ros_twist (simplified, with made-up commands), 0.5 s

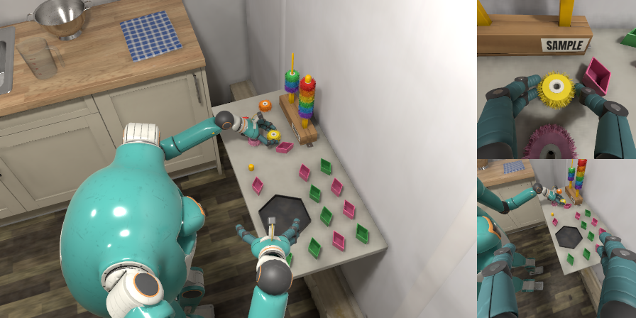R 367 -80 360, 3 81 -58, 100 -5 -2, 126, tips 0 -75 146, 12 74 147, -12 74 147. L 449 524 23, 78 11 -61, 14 -99 -1, 50, tips 0 34 145, 12 -32 147, -12 -34 146. Base. Camera 319 -630 1349, -1 62 -78, 100 -7 -7

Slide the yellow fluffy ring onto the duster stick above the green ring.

right_twist: {linear: {x: 0.000, y: 0.000, z: 0.000}, angular: {x: 0.00, y: 0.00, z: 0.00}}
right_gripper: {position: 0.126}
right_thumb: {thumb_x: 0.000, thumb_y: 0.000, thumb_z: 0.000}
right_index: {index_x: 0.000, index_y: 0.000, index_z: 0.000}
right_middle: {middle_x: 0.000, middle_y: 0.000, middle_z: 0.000}
left_twist: {linear: {x: 0.001, y: 0.002, z: 0.080}, angular: {x: 0.00, y: 0.00, z: 0.00}}
left_gripper: {position: 0.032}
left_thumb: {thumb_x: 0.000, thumb_y: -0.043, thumb_z: -0.012}
left_index: {index_x: 0.000, index_y: 0.032, index_z: -0.009}
left_middle: {middle_x: 0.000, middle_y: 0.033, middle_z: -0.007}
cmd_vel: {linear: {x: 0.000, y: 0.000}, angular: {z: 0.000}}
